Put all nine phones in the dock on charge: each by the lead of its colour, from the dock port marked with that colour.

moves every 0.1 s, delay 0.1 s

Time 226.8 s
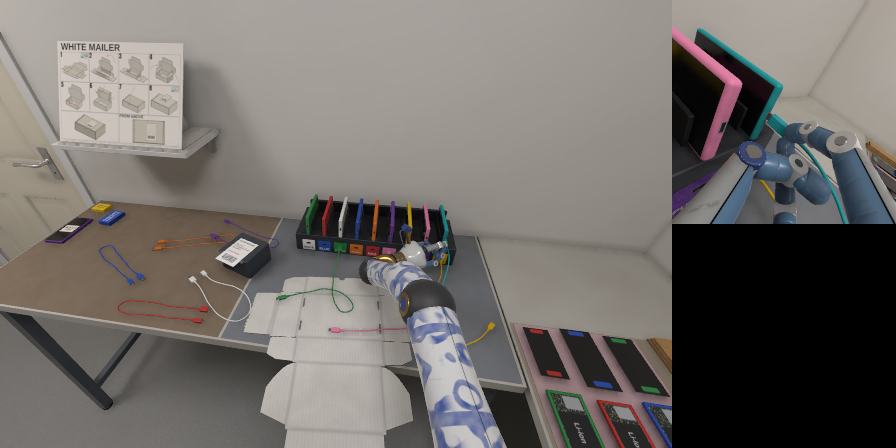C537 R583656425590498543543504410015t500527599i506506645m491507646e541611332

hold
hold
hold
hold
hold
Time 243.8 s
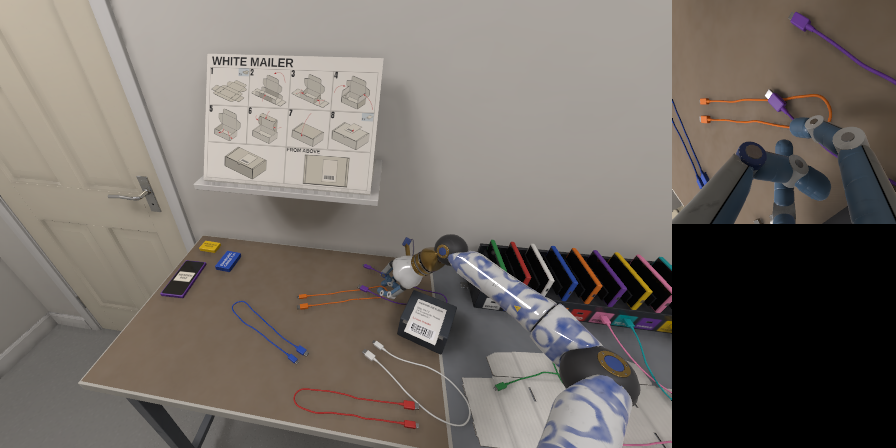C537 R534669397446579528570561463024t500529602i513507646m486508647e605622307

hold
R494504502499504500500
R488508505499509499500
R485513506498511497500
R485516506498511497500
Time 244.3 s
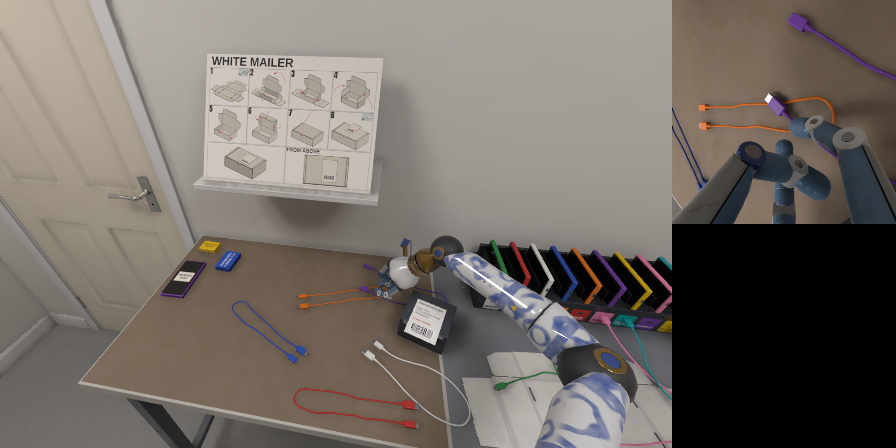C537 R531671399449580532568560457023t500529602i513507646m486508647e603620309

R490516505499507498500
R495512503
R495507503
R494504504
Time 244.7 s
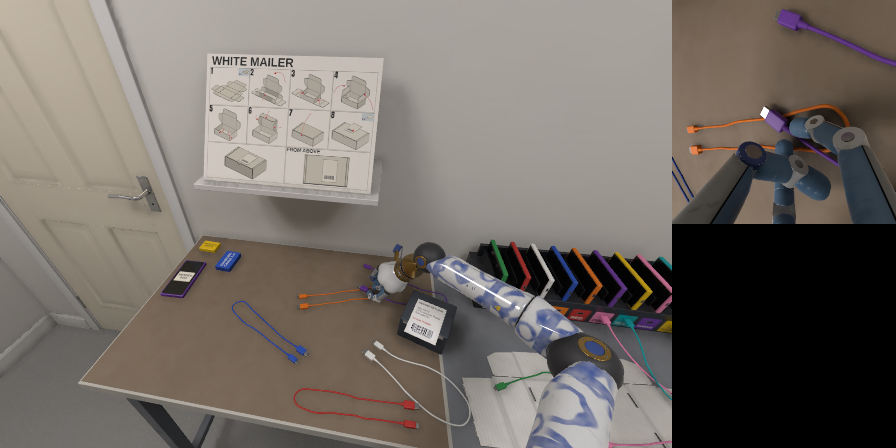C537 R527678401454582534565558451024t500529602i513507646m486508647e600620311

R495503503
R498503501
hold
hold
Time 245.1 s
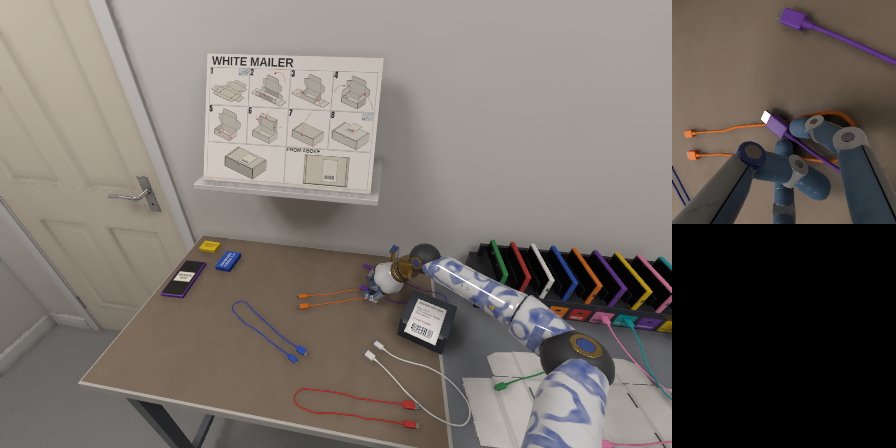C537 R525679402454582534565558451023t500529602i513507646m487507646e599621312

Rm500501500
Ri500500501m500502500
Ri494497499
Ri490494495m510495495
Ri490495494
Rm509495496
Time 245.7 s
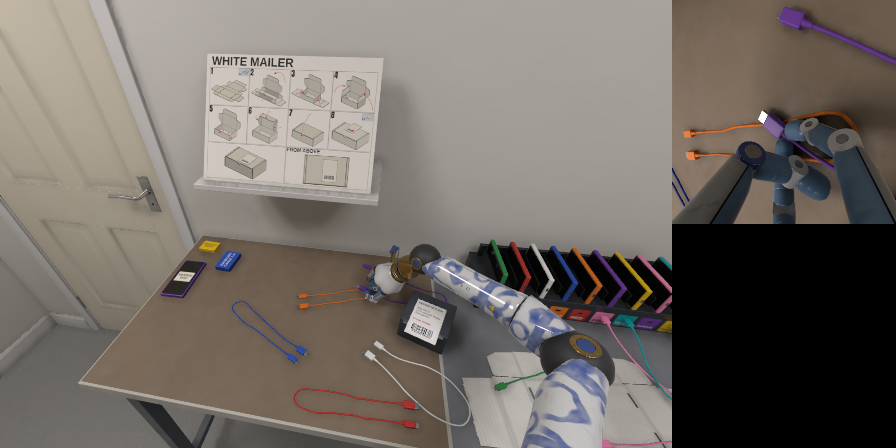C537 R525679402454582534565558451016t500529602i508503644m490505645e599621312

Rt500500499m507498497
Ri495500498m506500498
hold
hold
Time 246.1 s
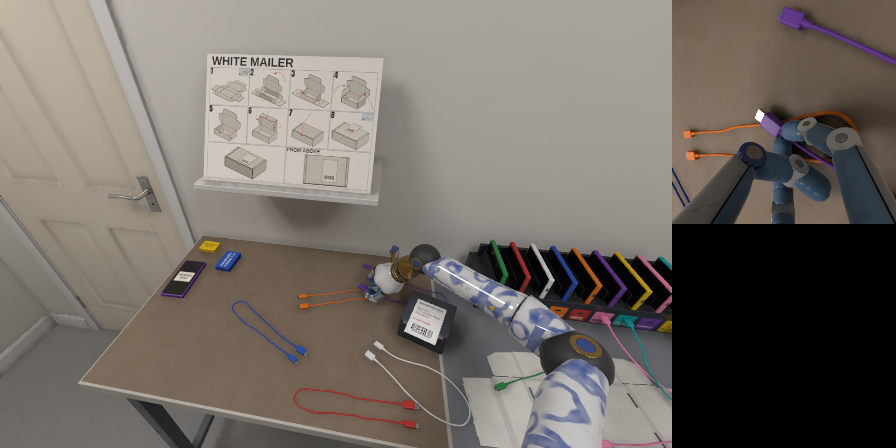C537 R525679402454582535565558451015t500529601i508502643m491504645e599621312

Rt500500501m506499497
hold
hold
hold
R500497500t500499498
